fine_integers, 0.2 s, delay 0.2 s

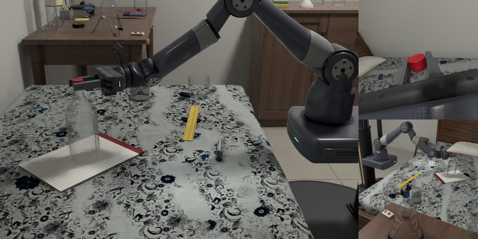R 821 143 234, 87 50 0, 50 -87 0, 31. Camera 548 1234 591, -1 -92 -39, -100 1 0
82059,14264,23446,-19272,-5103,-19279,3079

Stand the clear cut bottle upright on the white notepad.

82136,14236,22486,-19267,-5092,-19275,2160
